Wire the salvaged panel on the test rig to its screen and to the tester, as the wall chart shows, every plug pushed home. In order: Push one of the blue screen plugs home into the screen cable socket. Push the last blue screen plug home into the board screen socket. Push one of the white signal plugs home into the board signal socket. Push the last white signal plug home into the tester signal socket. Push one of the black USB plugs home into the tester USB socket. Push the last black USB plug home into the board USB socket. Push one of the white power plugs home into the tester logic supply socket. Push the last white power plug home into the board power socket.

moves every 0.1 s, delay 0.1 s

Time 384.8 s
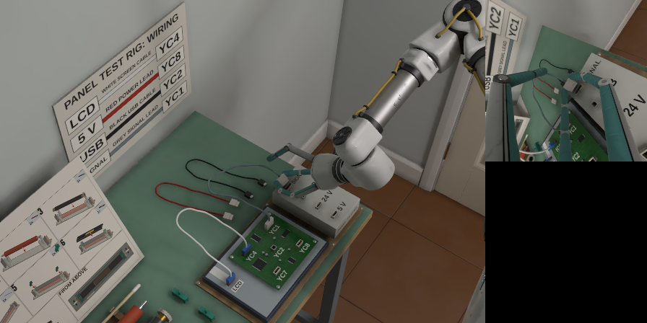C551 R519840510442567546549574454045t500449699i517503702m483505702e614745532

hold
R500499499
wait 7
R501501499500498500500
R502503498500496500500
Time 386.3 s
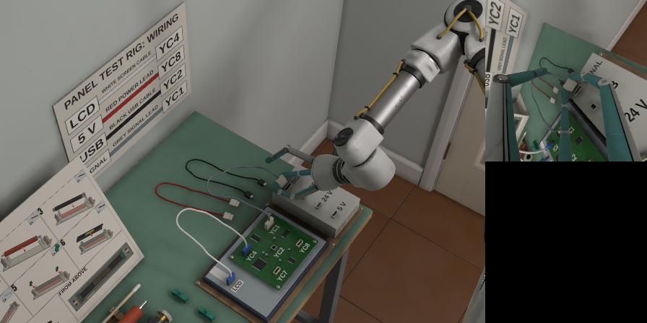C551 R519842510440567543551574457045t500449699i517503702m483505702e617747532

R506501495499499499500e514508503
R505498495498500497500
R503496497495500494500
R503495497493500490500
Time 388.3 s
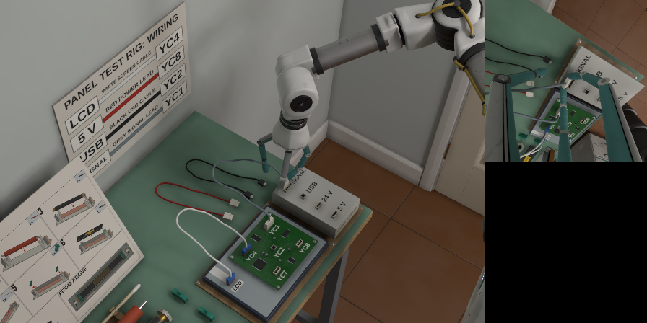C551 R521842509495600497578502437044t500449699i516501701m483502702e607740530

hold
hold
hold
hold
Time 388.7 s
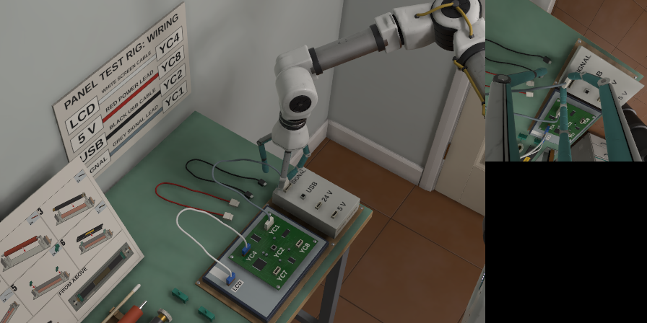C551 R521842509495600497578502437044t500449699i516501701m483502702e606740530

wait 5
R502499497
R503499496
R503498496
R504498496
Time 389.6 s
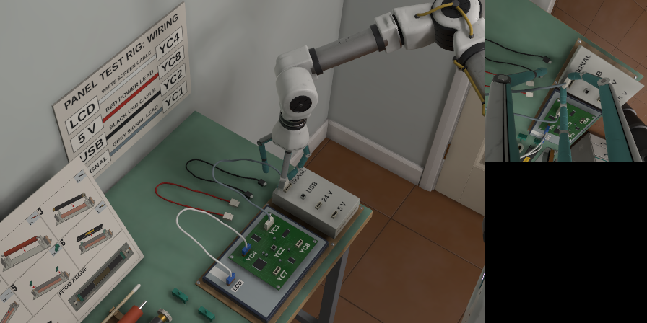C551 R521842509495600498578502437044t500449699i516501701m483502702e607740530

R503498496
hold
hold
hold
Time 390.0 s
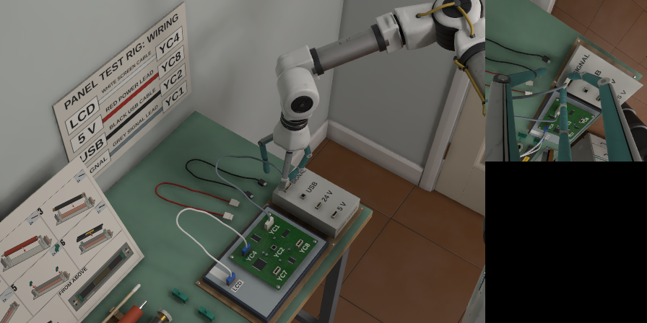C551 R522842508495600498578502437044t500449699i516501701m483502702e607740530

hold
R501498497504500503500
R501497497508500506500
R502496496513500511500
R502494496516499514500
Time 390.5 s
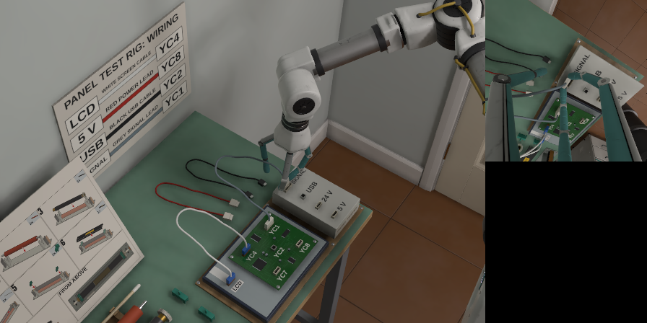C551 R521842508492600502578508438044t500449699i516502701m483502702e608739530

R504493495516499517500e517489501
R505491494516500518500e519491502
R506492493513500517500
R507493493511500514500e519505504
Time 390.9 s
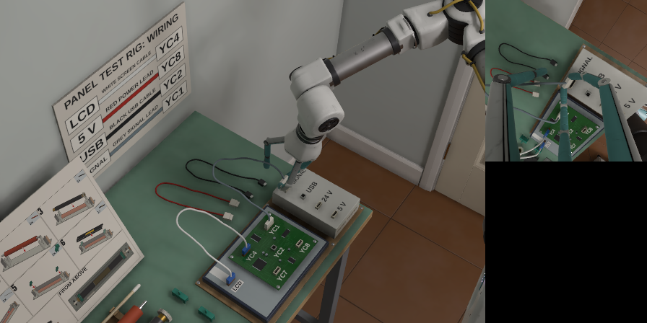C551 R521840508475595519575532441044t500449699i517504702m483503702e613736531

R508496493507500510500e517511504
R508498494e513512503
R506499495e511510503
Re505506501
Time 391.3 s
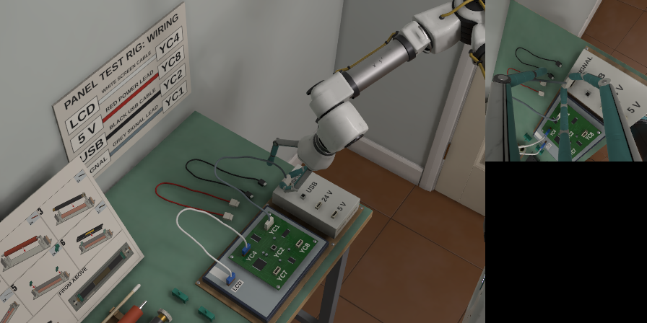C551 R523838507465590527571544444044t500449699i517504702m483503702e617738531

hold
hold
hold
hold
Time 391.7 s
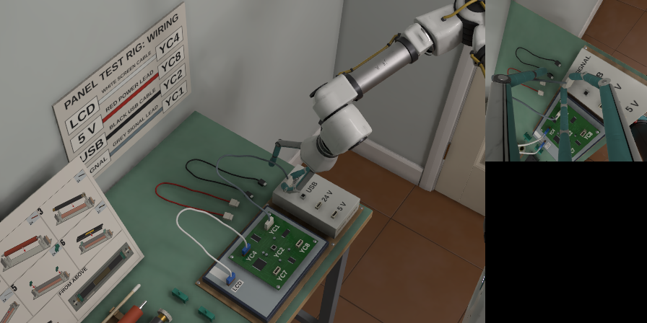C551 R523838507465590527571544444044t500449699i517504702m483503702e618739532

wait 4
R501501499501497506500
R501503499502495512500
R501504499502495512500
R502503499502497508500
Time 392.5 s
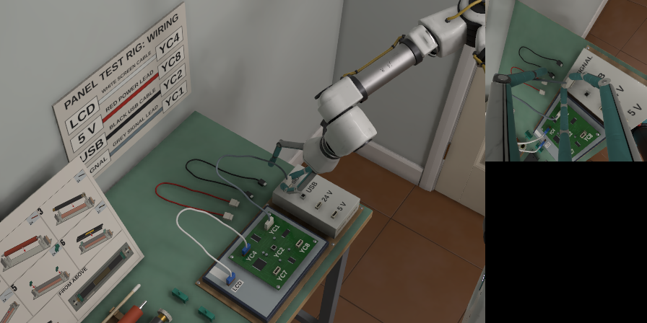C551 R523839507457586527569551448044t500449699i517504702m483503702e623741532

R500502499
hold
R500501498
hold
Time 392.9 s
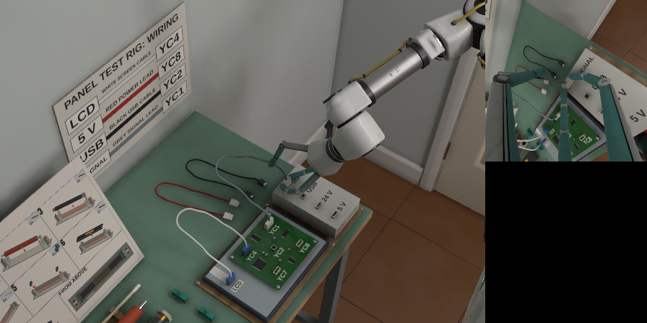C551 R523840507454585527568553449044t500449699i517504702m483503702e624742532

R501501498
R500501498
R500501497
R500501497
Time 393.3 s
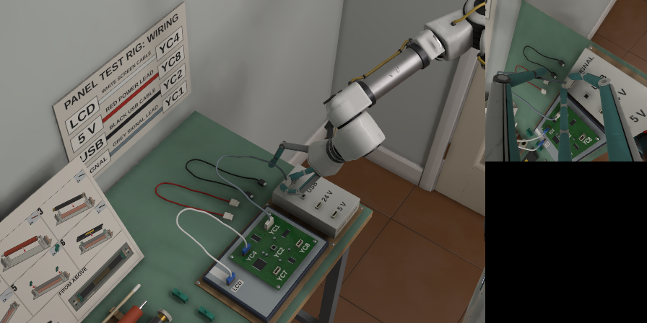C551 R523840507454584527568553449044t500449699i517503702m483503702e623742532

R501501497
R502501498
R502502498
hold
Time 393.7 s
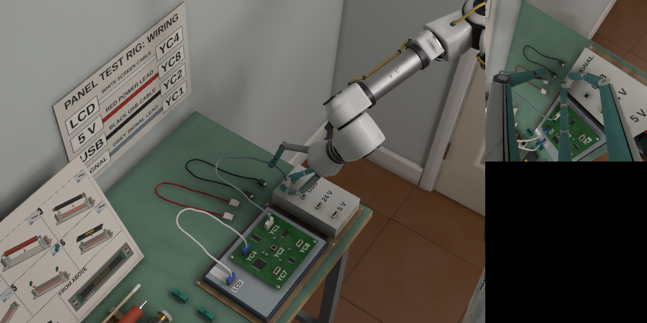C551 R523840507454584527567553449044t500449699i517503702m483503702e623743532

R502502498
hold
R502502497
R502502497
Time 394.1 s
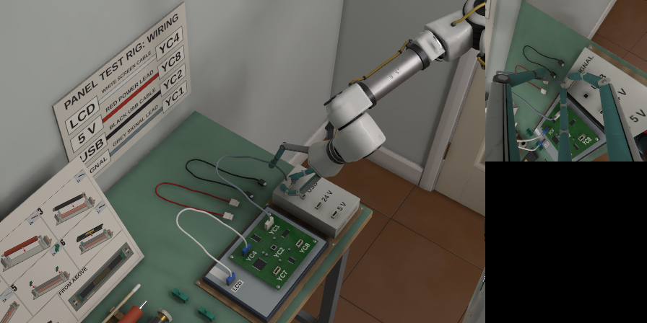C551 R523841507454584527567553449044t500449699i517502701m483502702e623743532

R502502497
hold
hold
R502502498
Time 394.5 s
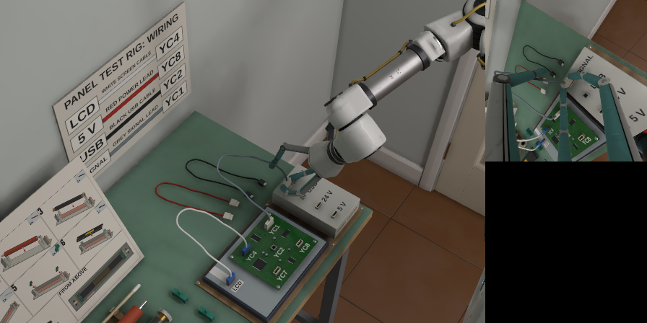C551 R523841506454584527567554449044t500449699i517502701m483502701e623743532

hold
hold
hold
R502502497
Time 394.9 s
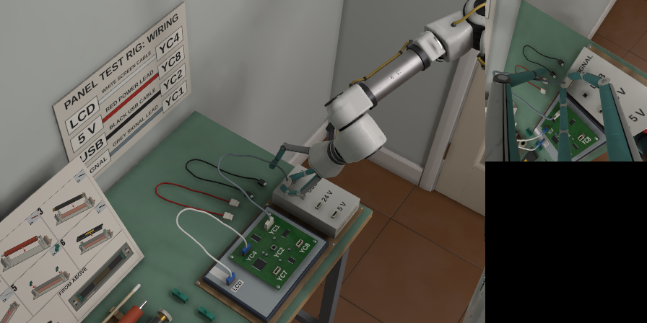C551 R523841506454584527567554449044t500449699i517502701m483502701e624743532

hold
hold
hold
hold
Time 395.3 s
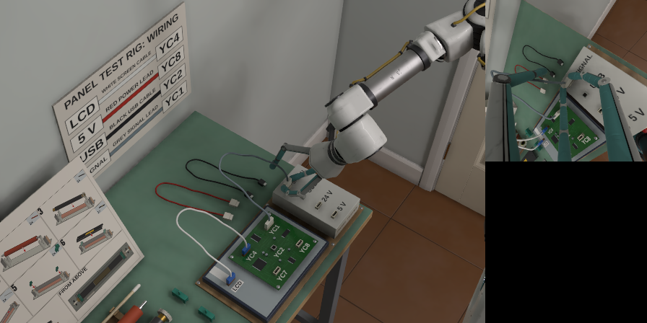C551 R524841506454584527567554449044t500449699i517501701m483501701e624743532

hold
hold
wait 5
R501501499495498498500
R501501499492497496500
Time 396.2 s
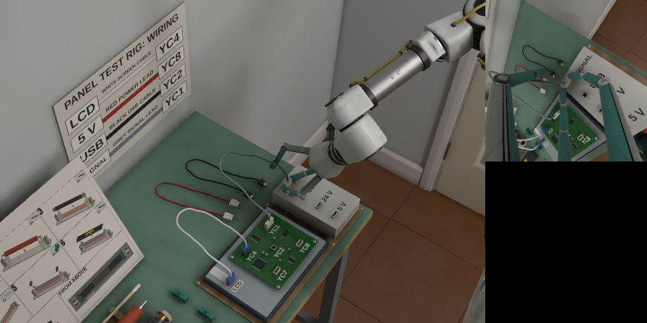C551 R524841506454585527568553449044t500449699i517501701m483501701e624743532

R500501499495497493500
R500501498502499493500e488493499
R501502497505501498500
R503503497505504505500
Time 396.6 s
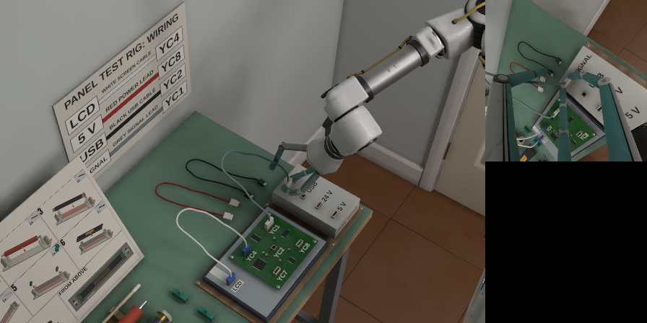C551 R524841506458588524571548449044t500449699i517501701m484501701e622741532

R505504498503505511500
R505504497503505513500
R502503496505504508500
R500502495507503501500
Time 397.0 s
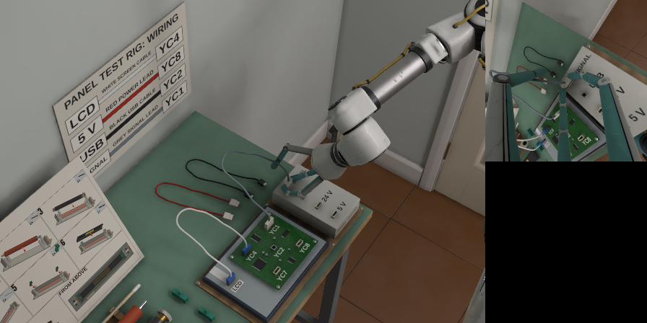C551 R524841506450581530563558448044t500449699i517501701m483500701e624744533

R499501497503500495500e488496499
R500501499497498493500
R501500500494498495500
hold
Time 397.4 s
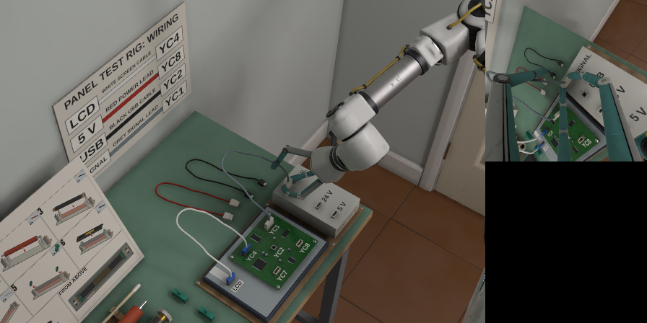C551 R524841506454583530566555449044t500449699i517501701m484500701e622743532

hold
hold
hold
hold
hold
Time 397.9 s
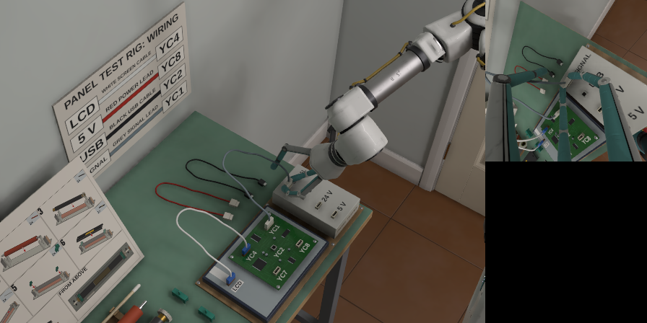C551 R524841506454584528566554448044t500449699i517501701m484500701e623743532

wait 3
R501501499497500496500
R500500500495500493500
R499500500493500491500e498494499
R499500500492500490500
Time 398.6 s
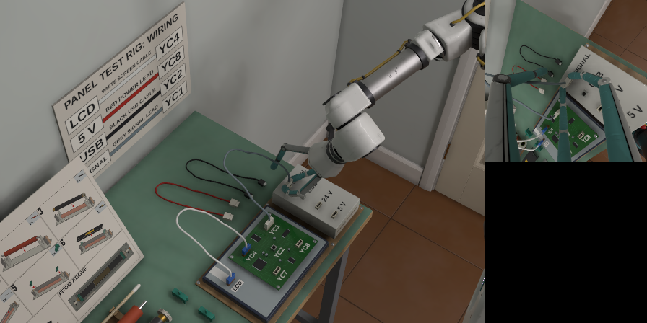C551 R524841506458587525569548446044t500449699i517501701m483500701e622742532

R499500500492500489500
R499499500492500490500
R499500500494500492500
R500500499
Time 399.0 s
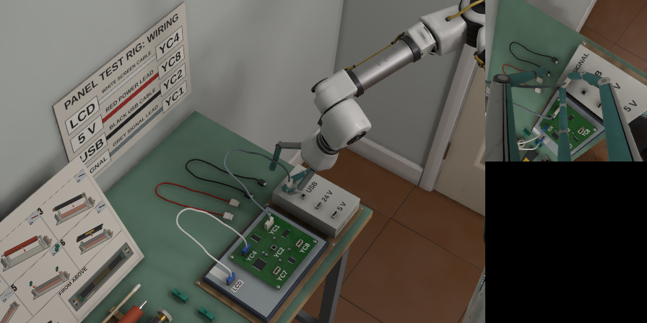C551 R524841506467593518573537442044t500449699i517501701m484500701e620740532

hold
hold
hold
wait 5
Ri488502498m511503498
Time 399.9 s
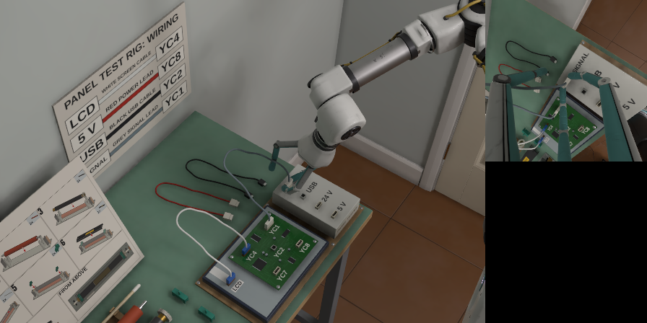C551 R524841506469594516574535442044t500449699i517501701m483500701e620740532

Ri475496491m526496491
hold
hold
Ri476499492m526498491
hold
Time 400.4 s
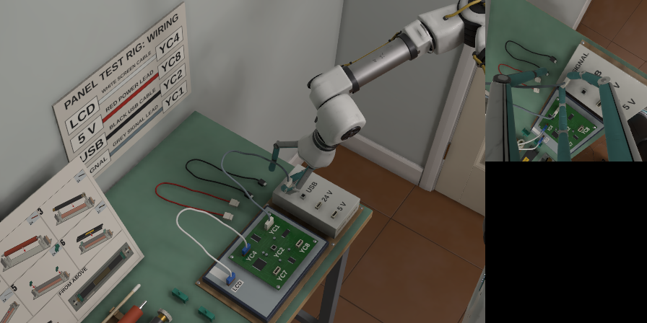C551 R524841506469594516574535442044t500449699i517499700m483499700e620740532

hold
hold
hold
R502501498502500502500
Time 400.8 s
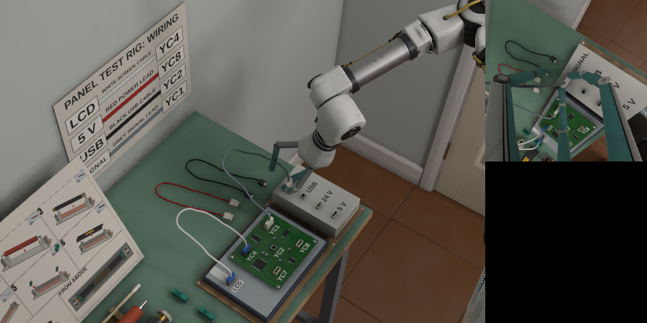C551 R524841506469594516574535442044t500449699i517499700m484498700e620740532

R502502498503500503500
R503503498504500505500
R503503497504500505500
R503504498504500506500
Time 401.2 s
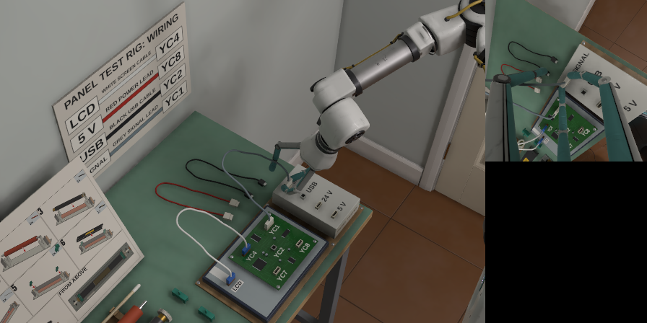C551 R524841506465592519572540443044t500449699i517499700m484498700e621741532

R502504497504500505500
R502504498503500504500
hold
hold
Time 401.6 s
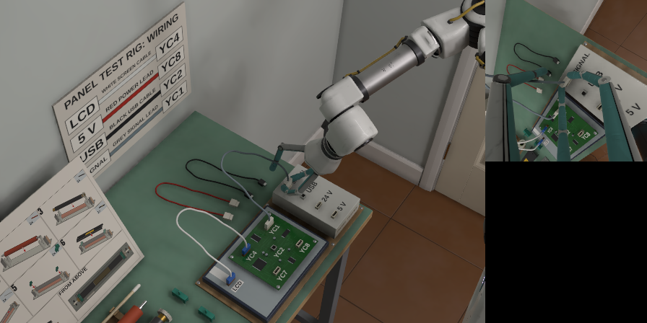C551 R524842506460589523570546445044t500449699i518498700m484497699e622741532

hold
hold
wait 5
R502501498502500499500
R502501498503499498500
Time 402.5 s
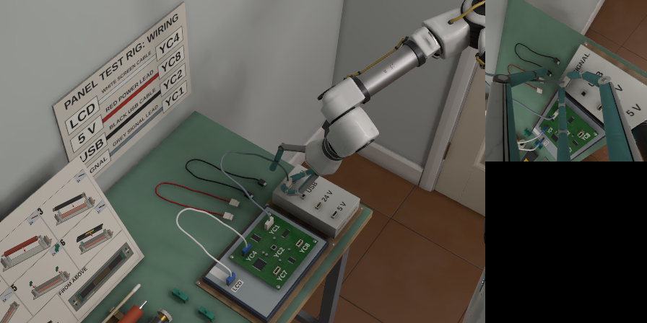C551 R524842506460589523570546445044t500449699i517498700m484497699e622742532

R502501498504499496500e491494499
R502501498505499495500
R501501497506499495500
R501502497506499495500
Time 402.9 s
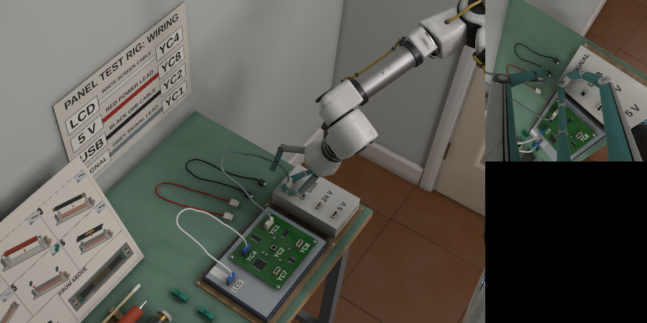C551 R524842506462589526572546448044t500449699i517499700m484496699e618739532

R501502497503499497500
R502502498501499499500
R502503499499500500500
hold
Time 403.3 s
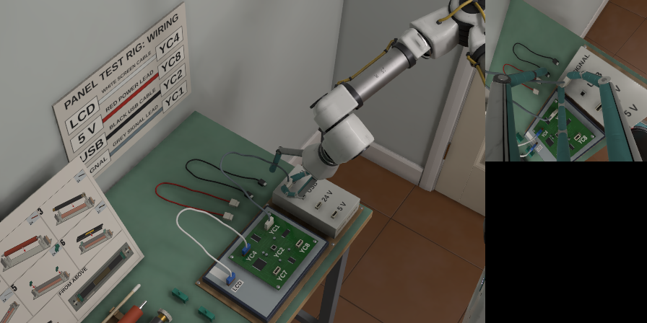C551 R524842506464589529574546450044t500449699i517498700m484496699e616739531

R501503499499500500500
hold
hold
hold
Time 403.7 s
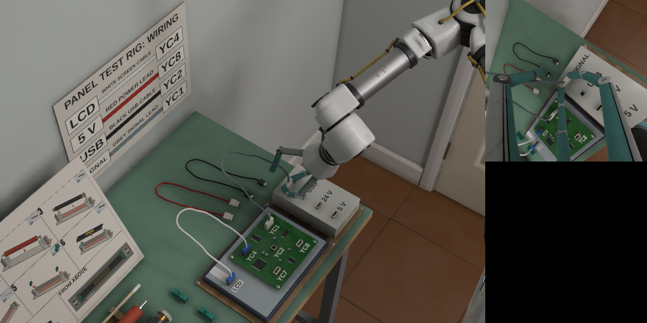C551 R524842506464589528573546450044t500449699i518498700m484496699e616739531

hold
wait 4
R502501499499500499500
R502500500499500498500
R502499501498500496500
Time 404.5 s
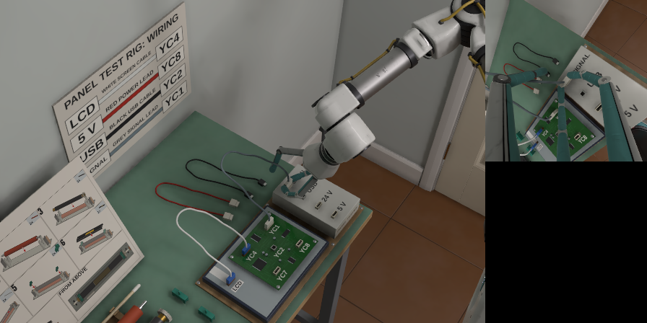C551 R524842506464589528574546450044t500449699i518498700m484496699e616739531

R502499501498500495500
R501499501498500494500
R501500501498500493500
R501501500499500494500
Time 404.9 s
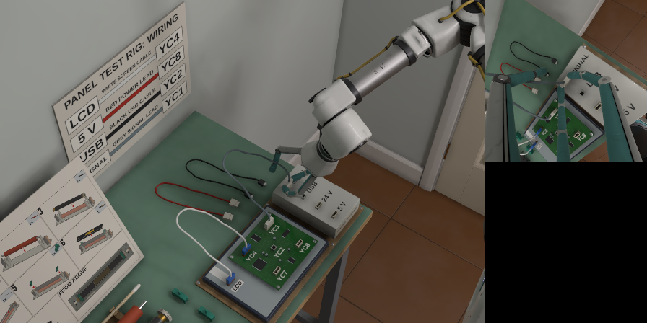C551 R525842506468591525576541449044t500449699i517499700m484496699e615739531

R501502500501500495500
R502502499502501498500
R502503498502501500500
R502503498501501502500
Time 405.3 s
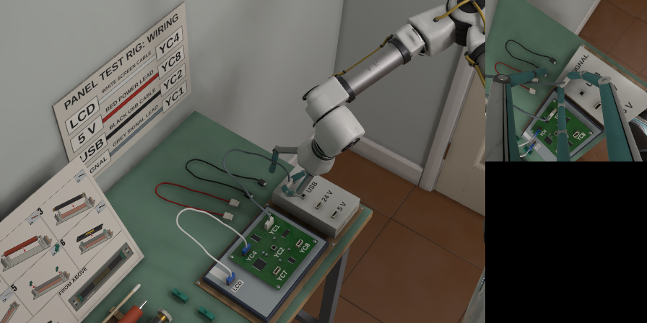C551 R524842506471592526577538449044t500449699i517499700m484495699e613738531

R502503499500500503500
hold
hold
hold
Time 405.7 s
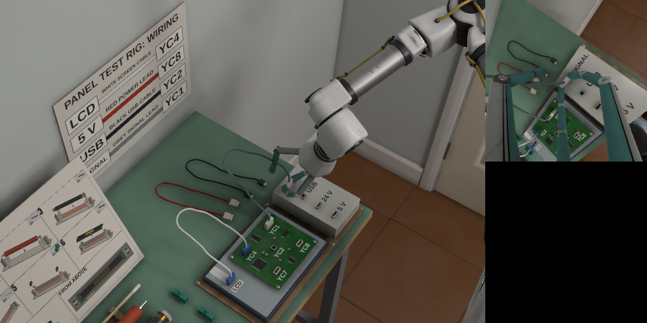C551 R524842506469591526576541449044t500449699i517499700m484495699e615739531

hold
hold
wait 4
Ri475497491m525499491
Ri473496490m530498489
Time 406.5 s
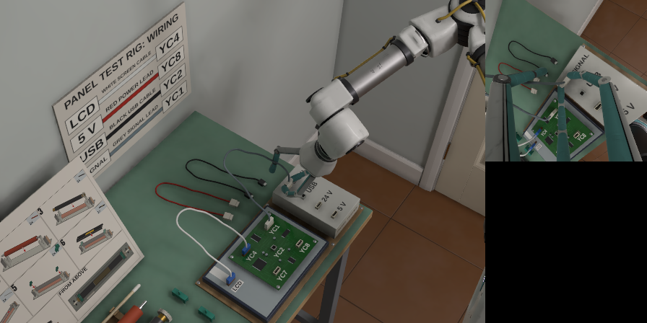C551 R524842506468591526576541449044t500449699i517499700m484495698e615739531

hold
Rm529500491
Rm528501491
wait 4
R502503499
R502505498501500499500
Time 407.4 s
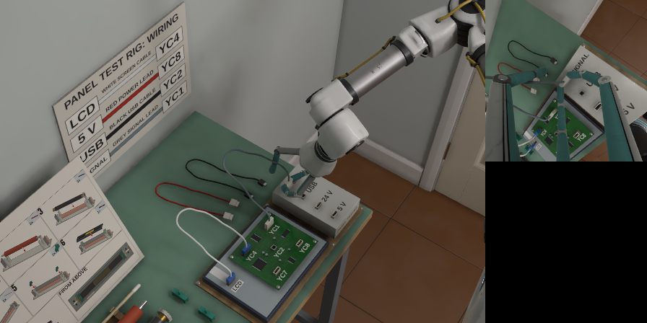C551 R524842506468591526576541449044t500449699i518497699m485494697e615739531

R502506498
R502507498502500499500
R502506498
hold
